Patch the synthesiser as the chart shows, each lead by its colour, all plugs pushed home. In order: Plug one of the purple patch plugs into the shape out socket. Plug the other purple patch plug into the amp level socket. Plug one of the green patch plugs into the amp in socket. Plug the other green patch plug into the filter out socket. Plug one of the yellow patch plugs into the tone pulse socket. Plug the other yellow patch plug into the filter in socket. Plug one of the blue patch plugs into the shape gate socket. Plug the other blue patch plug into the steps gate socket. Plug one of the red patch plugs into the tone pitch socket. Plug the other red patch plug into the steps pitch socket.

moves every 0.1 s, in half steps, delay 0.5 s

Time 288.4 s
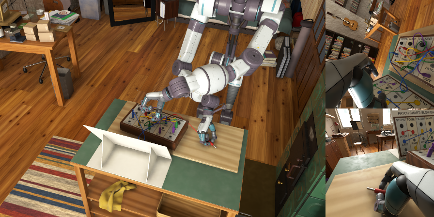C541 R585810533536583457424500435002t524541633i527572635m509554593e548779682 L493750523464587465570500428035t523480640i523404641m509446593e623697577

Rt500502499i500497499m500500496
Rm500500496
Rm500500496
Rm500500496
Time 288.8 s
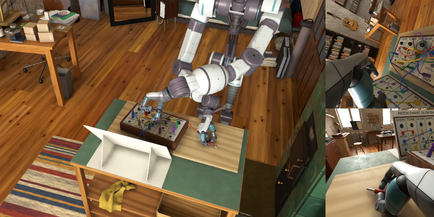C541 R585810533536583457424500435001t524542633i527572635m509554592e548779682 L493750523464587465570500428035t523480640i523404641m509446593e623697577

hold
R501488506t501505498i501495498m500501498
R505468517t501508497i501493497m500501498e476494502
R502442534500498502500t501509496i501492496m500501498e461490509
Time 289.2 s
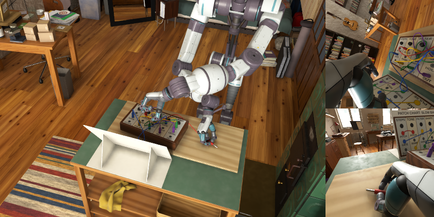C541 R585810533536583457424500435000t524542633i527570635m509554587e548779682 L493750523464587465570500428035t523480640i523404641m509446593e623697577

R494418548502496502500t502510496i502491495m500501497e458490515
R481406558507488505500t502512495i502489494e442482514
R464406565514474512500t502513494i503487493e410464505
R448412564517462519500t502515493i503485492e386446497
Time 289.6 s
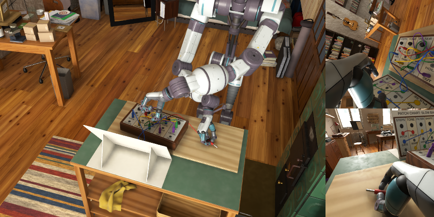C541 R585809533536583457424500435000t524542633i527570635m509554583e548779683 L493750523464587465570500428035t523480640i523404641m509446593e623697577

R437424561520454525500t502517491i503484490e377432494
R432438556521450527500t503519490i502482488e379422494
R429446550519450529500m500500499
R428454545516450532500t503521490i504480488
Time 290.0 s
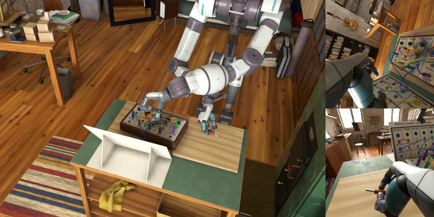C541 R584794543536584460426499432000t524543633i527570635m509555580e538777686 L493750523464587465570500428035t523480640i523404641m509446593e623697577

R428460543514450532500
R427466539511450531500
R427470537507450531500
R427474535504450534500
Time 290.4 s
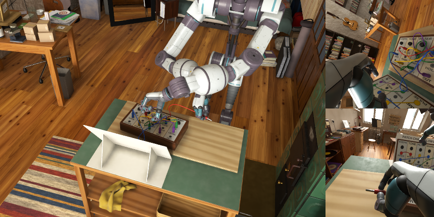C541 R571778557529594481450498413000t524543633i527570635m509556579e514764686 L493750523464587465570500428035t523480640i523404641m509446593e623697577

R426478533499450533500
R426482531497450533500
R426484529493450532500
R425486527489452530500
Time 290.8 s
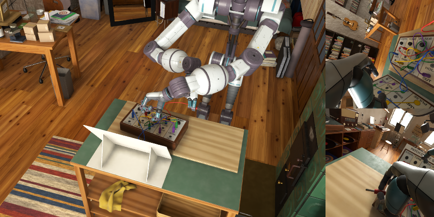C541 R556770567510599497484499401000t524544634i528570636m509556578e495748688 L493750523464587465570500428035t523480640i523404641m509446593e623697577

R425490527487452531500
R425494527485452529500
R423496523482452527500e459430580
R422498521480452524500
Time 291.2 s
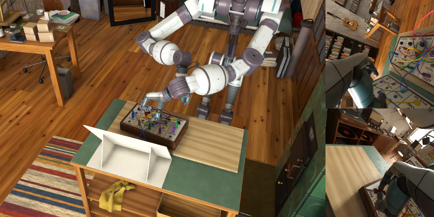C541 R539766574486599497521500402000t524544634i528570637m509556578e482734696 L493750523464587465570500428035t523480640i523404641m509446593e623697577

R422500517477450522500
R425504515477454518500
R433506511478460514500
R441506508480466512500t504520489i504479486
